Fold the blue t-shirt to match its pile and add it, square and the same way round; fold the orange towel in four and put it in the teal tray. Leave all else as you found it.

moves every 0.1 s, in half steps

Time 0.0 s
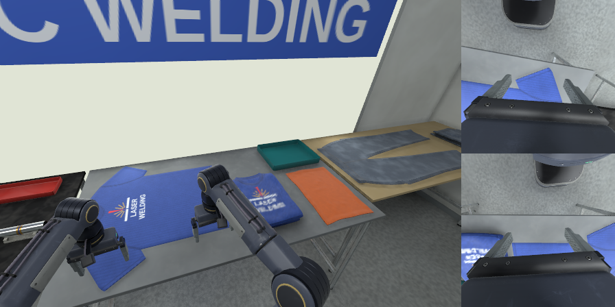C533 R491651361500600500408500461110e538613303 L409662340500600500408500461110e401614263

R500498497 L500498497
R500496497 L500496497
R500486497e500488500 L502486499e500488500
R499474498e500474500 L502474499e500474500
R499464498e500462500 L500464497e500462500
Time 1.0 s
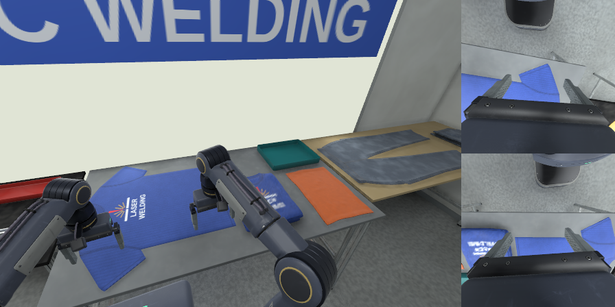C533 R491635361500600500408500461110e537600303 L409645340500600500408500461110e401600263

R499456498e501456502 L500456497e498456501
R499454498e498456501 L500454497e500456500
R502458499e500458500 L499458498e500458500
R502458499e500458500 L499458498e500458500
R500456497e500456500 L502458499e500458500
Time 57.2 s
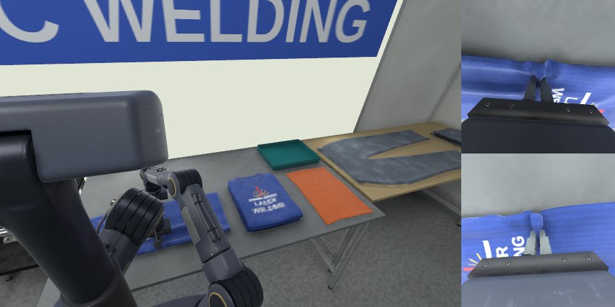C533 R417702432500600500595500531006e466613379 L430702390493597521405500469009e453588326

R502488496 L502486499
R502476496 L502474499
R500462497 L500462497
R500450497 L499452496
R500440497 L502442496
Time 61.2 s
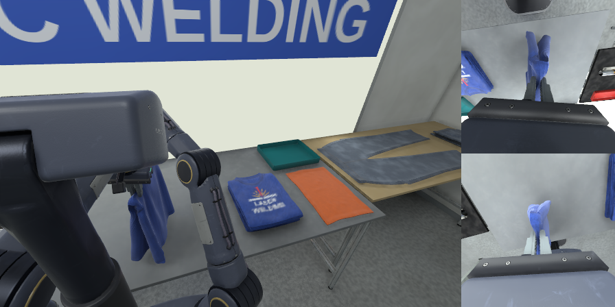C533 R427617414494600499599506511006e481582359 L431616370492597522401494490009e435567279

hold
hold
hold
hold
hold
R500496497501502502500 L500498497501502502500
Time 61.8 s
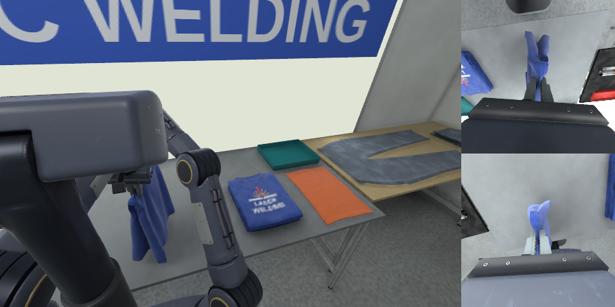C533 R427617414494600499599506511006e481582360 L431616370492597522401494490009e435567279

R503496497501504502500 L497496497500504503500
R505492496500506503500 L496492495500506503500
R506490495501506504500 L495490497500508503500
R508488494501510504500 L493488495501510504500
R509484492501512504500 L491486495501512507500
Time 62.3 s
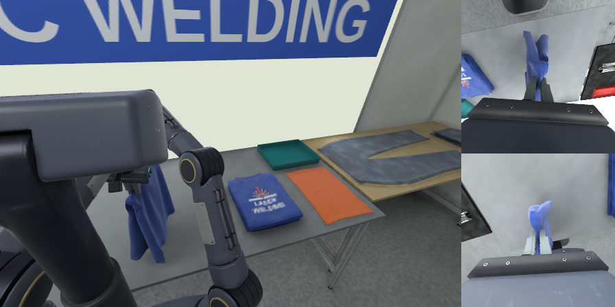C533 R428615413491600500599509505006e484580358 L430615370490597522401491495009e434567279

R511482494501516507500 L489482496502516509500
R513478494500518510500 L486480496502518509500
R516478495500520510500 L486480496500520510500
R516478495500522510500 L482480497499524511500e489498499
R514480499502524512500 L482480499500524510500
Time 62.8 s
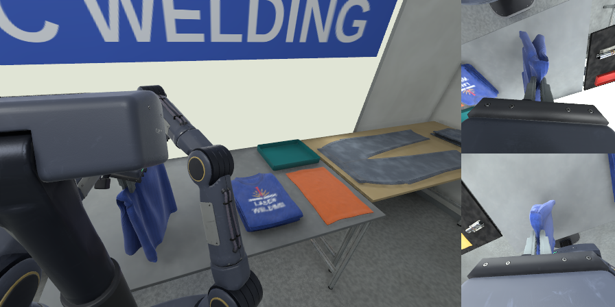C533 R431610412484599502598517489006e490576355 L426610369486596524402483511009e430566277

R513480500502524512500 L482480499502524512500
R514482502502524509500 L484482503503524510500
R514482502503522507500 L482484507503524510500
R511484504505522509500 L479484512503524510500
R511486504505524509500e516488479 L479486515503524507500
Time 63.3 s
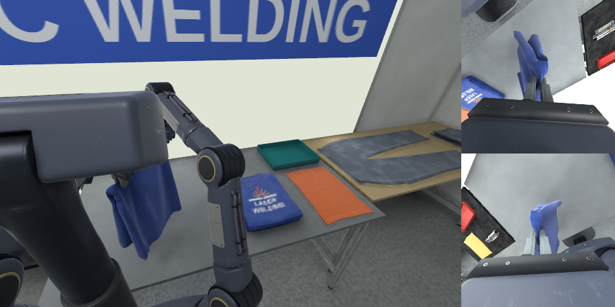C533 R435606413476597509592525470006e497573351 L421606371483594530409474531008e425565277

R514486504503524510500e514488479 L477486519503524507500
R513486503503524510500e516490482 L476486522505524509500
R512486506505524509500e519490485 L478486523505524509500
R511488504505524509500 L480488524505524509500
R511486504503524507500 L480488524505524509500
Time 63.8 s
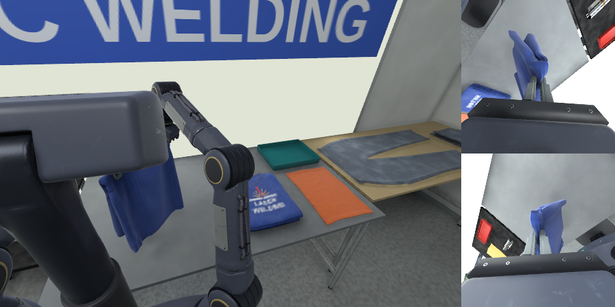C533 R438603415471594518581534452006e501570346 L415603377484592536419466548008e420564279

R513486503505524506500 L480488524505524506500
R510486502505524506500 L479486525505526506500
R511488501505524506500 L480486524505526506500
R510488502505526506500 L483488527507524505500
R511488501507526505500 L484488528507524505500
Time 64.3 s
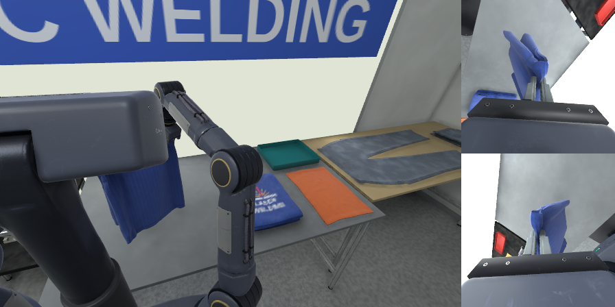C533 R440600416471591528566541437006e505568341 L410600384487589543434460563008e415564282

R508490501505524503500 L484490528505524506500
R508490501505524506500 L484490528505526506500
R507492499504526505500 L485492530507526505500
R507492499505526503500 L488492530505526503500
R506492498504524502500 L488494530505526503500
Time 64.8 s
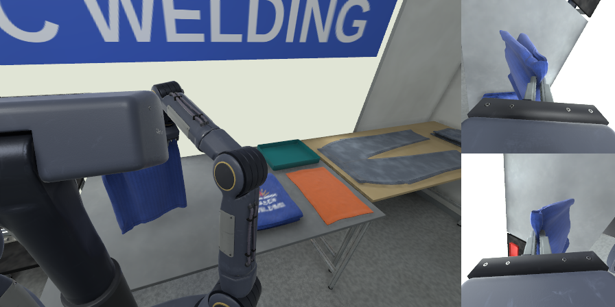C533 R442598417475589538549546426006e506567338 L406598392494587549451455574008e411564287

R507494497504524502500 L490494529504524502500
R507494497504524502500 L491494528504524502500
R505494496504520502500 L492494525504522502500
R506496498504518502500 L492496522504518502500
R505496496504516502500 L494496518504516502500
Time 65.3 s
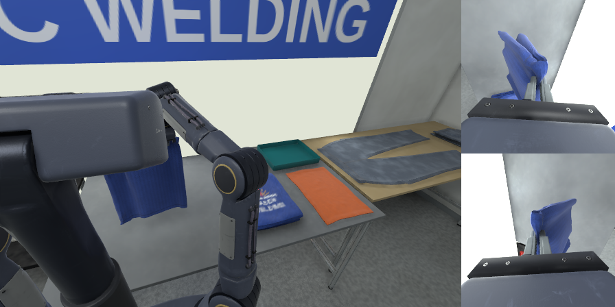C533 R444597417482587545534549420006e506566335 L403597400502585552467452581008e409564293

R503498497501512502500 L496496514504512502500
R502498496501508502500 L498498507503510500500
R502498496501506502500 L497498505
R502498496501504502500 L500498503501504502500
R502500499500504500500 L501498502
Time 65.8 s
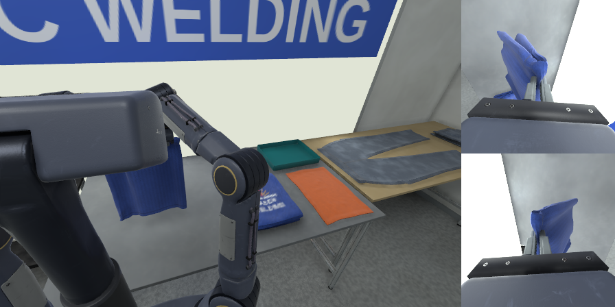C533 R444597417484586548527550418006e506566334 L402597403506584553473450582008e408565296

R502498499
R500498497 L500498497500502500500
hold
hold
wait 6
B500497500
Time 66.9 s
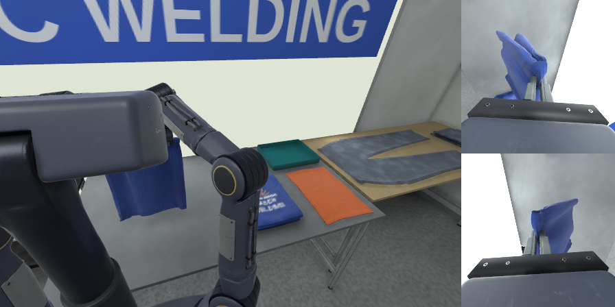C533 R444597417485586548526550418006e506566334 L402597403506584553474450582008e408565296

B499490500
B498481500
B497473499
B497465499
B496457499
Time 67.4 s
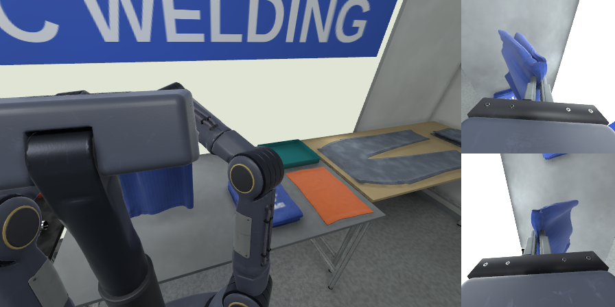C533 R455597419485586548526550418006e517566336 L413597405506584553474450582008e419565298

B496451500
B495445500
B494438499
B493434499
B493430499
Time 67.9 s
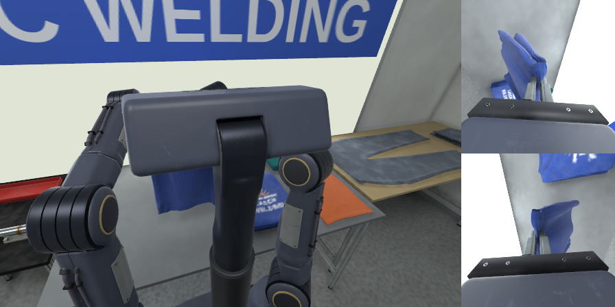C533 R484597425485586548526550418006e546566343 L442597412506584553474450583008e448565305

B493428499
B493426498
B493427499
B494427499
B494428499
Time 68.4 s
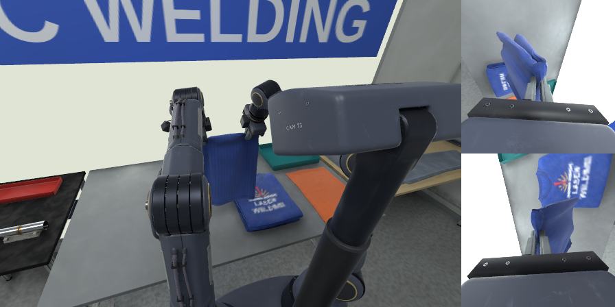C533 R522597434485586548526550417006e584566351 L480597420506584553474450583008e485565313

B494432499
B494437499
B494440499
B494446499
B495452499
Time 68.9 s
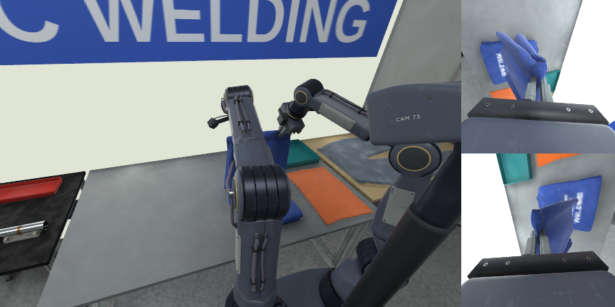C533 R555597441485586548525550417006e616566357 L513597427507584553475450583008e517565320

B496461499
B497467500
B498476500
B499485500
B499493500
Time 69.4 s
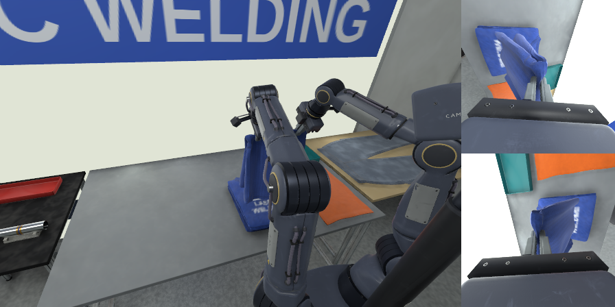C533 R571597444485586548525550417006e631566360 L529597431507584553475450583008e533565323

hold
hold
hold
hold
hold
